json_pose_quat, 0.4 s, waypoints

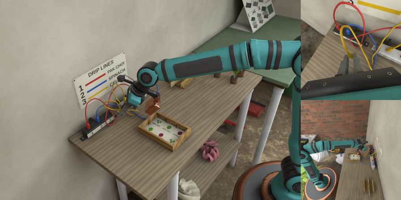R 653 520 103, 34 45 -83, 79 -61 0, 14. Camera -143 924 863, 64 -45 -63, -60 -80 -4
{"arm": {"position": [0.653, 0.520, 0.103], "rotation": [0.131, -0.857, -0.421, -0.265], "gripper": 0.014}}

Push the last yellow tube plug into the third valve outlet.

{"arm": {"position": [0.722, 0.552, 0.077], "rotation": [0.133, -0.857, -0.421, -0.267], "gripper": 0.000}}
